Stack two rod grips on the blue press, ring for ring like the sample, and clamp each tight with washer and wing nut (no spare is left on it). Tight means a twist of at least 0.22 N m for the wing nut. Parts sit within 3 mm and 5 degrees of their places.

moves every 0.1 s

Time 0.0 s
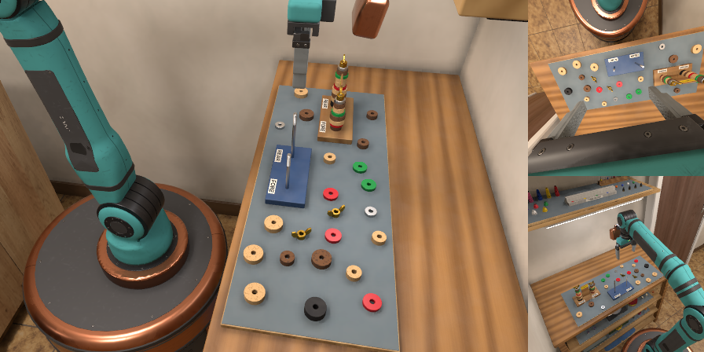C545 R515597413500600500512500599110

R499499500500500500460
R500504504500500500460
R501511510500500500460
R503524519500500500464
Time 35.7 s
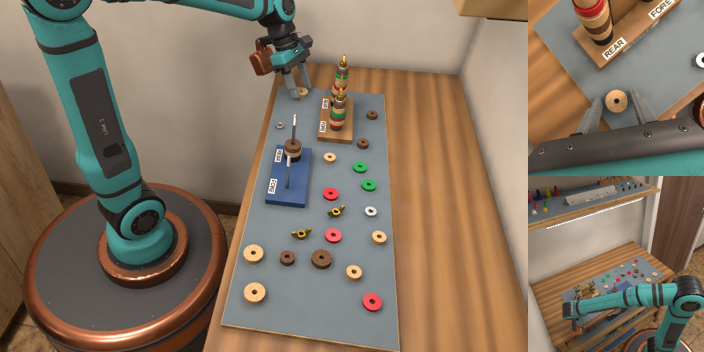C545 R526672505534591474439500420050

hold
hold
R499499499500500500479
hold
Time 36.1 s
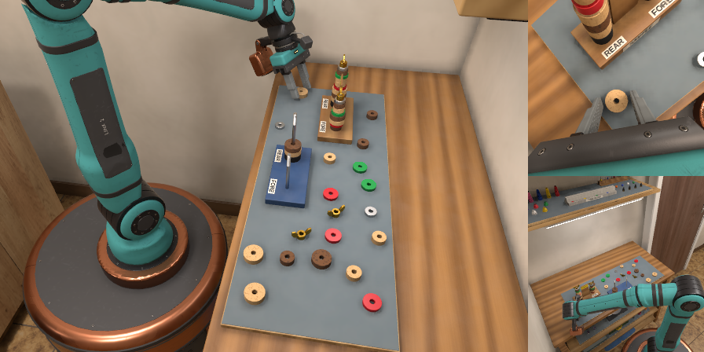C545 R526672505534591474440500420038

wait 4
R499498499500500500490
R499497499
R499490496500501500500
R498481491500503500500
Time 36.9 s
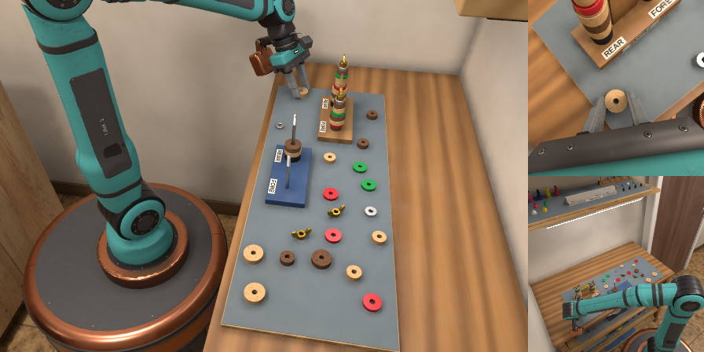C545 R526672505533591474439500420037

R496472477500507499500
R494467462500512499500
R491464448500517500500
R490463441500521500500
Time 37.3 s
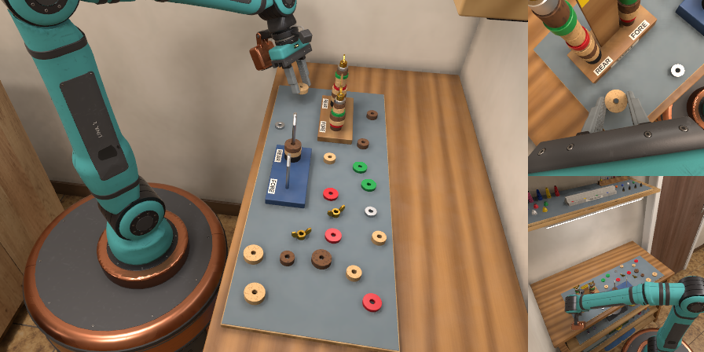C545 R525663496531591471432500427037

R490463439500524500500
R490464440500525500500
R490465442499526500500
R490466443499526500500
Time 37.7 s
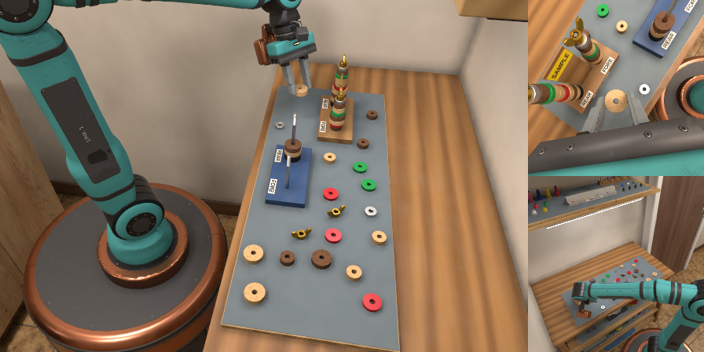C545 R522653478523591465416501446037

R491466444499526500500
R490466444499526500500
R490465443499526500500
R490464441499525500500
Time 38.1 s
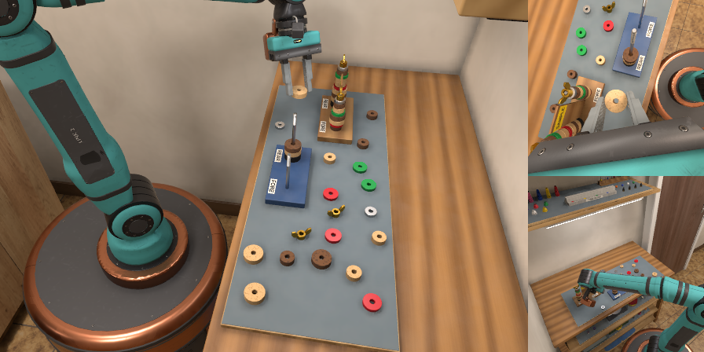C545 R520642461513591460404500471037

R490463440499524500500
R490465440499523500500
R491476447499519500500
R492490456499515500500
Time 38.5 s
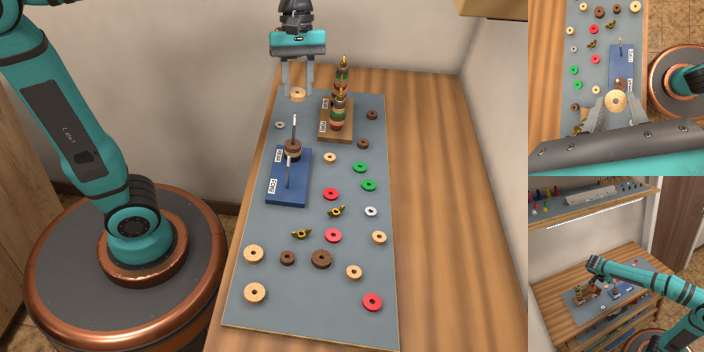C545 R517632443502591458400500495037

R495504471499510500500
R497511484
R498510494
hold
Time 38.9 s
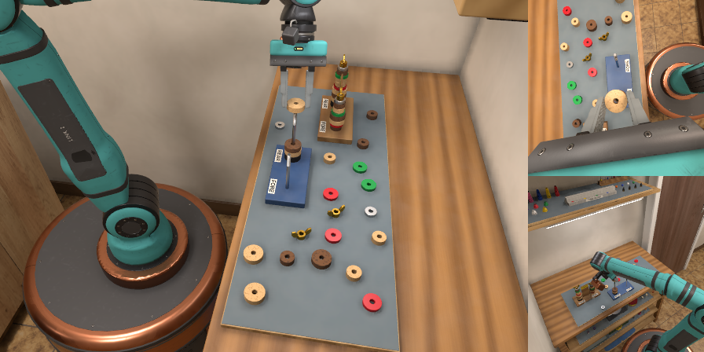C545 R516634436499591458400500503037

hold
R499500500
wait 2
R499500500
R499502500
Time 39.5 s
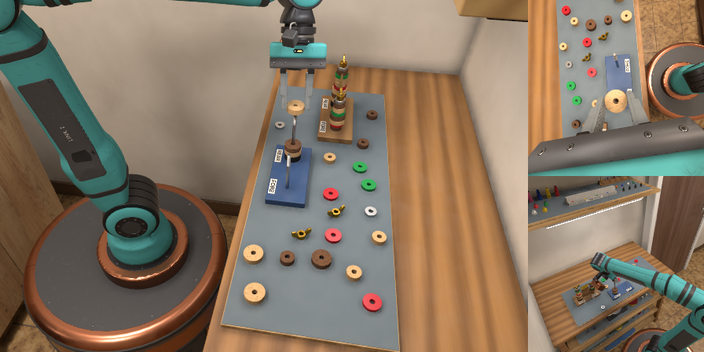C545 R516635436499591458400500504037

R500504500
R500506500
R500507500
R499506500
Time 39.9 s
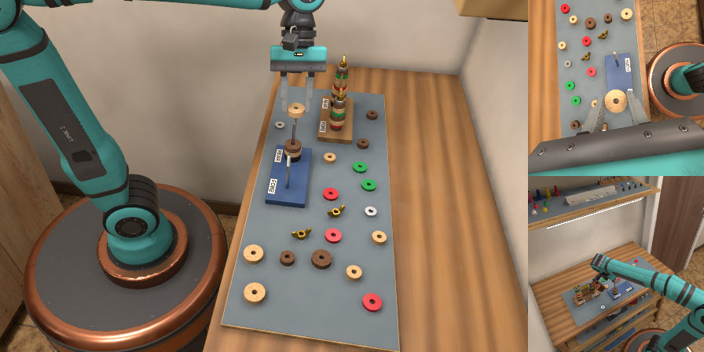C545 R516637436499591458400500504037

hold
hold
hold
hold
R499508500
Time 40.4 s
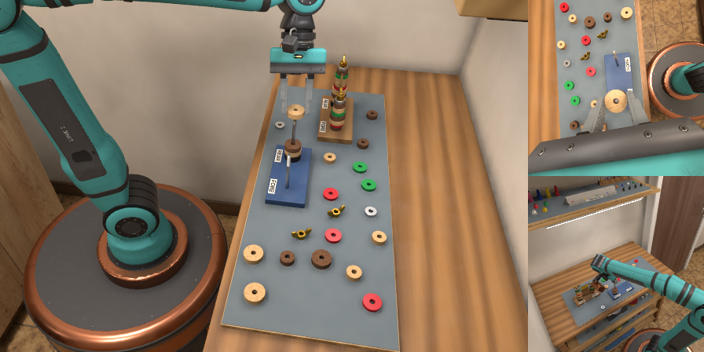C545 R516638436499591458400500504037

R499517500
R499531500
R499540500
R499543500
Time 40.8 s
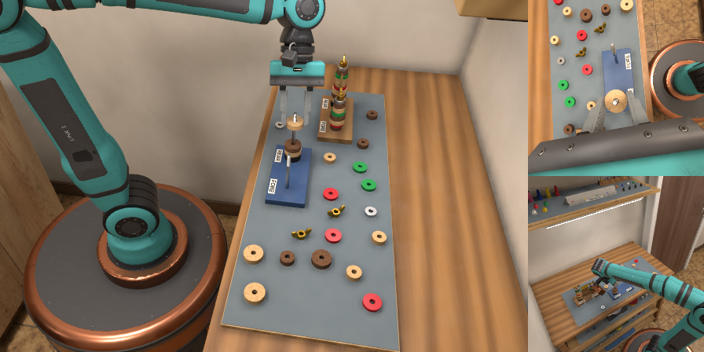C545 R516647436499590457400500504037

R499541500
R499531500
R499522500
R499512500
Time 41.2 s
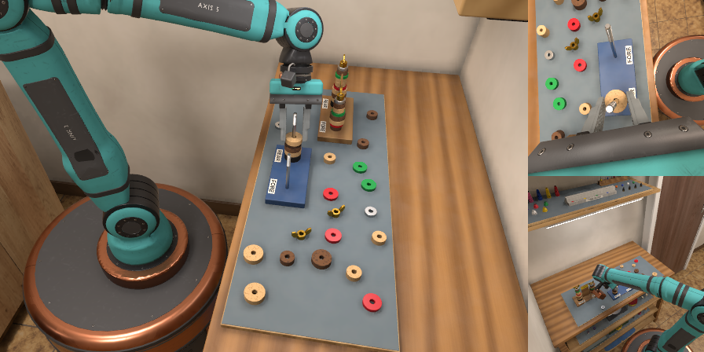C545 R516657436499590457400500504037

R499506500500500500514
R499502500500500500511
hold
hold
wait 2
